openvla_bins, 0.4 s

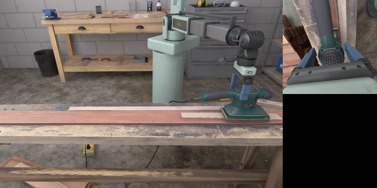R 416 -12 838, 3 87 49, 3 -49 87, 94. Camera 561, -2 -87 -50

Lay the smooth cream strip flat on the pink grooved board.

89 96 120 129 128 129 146
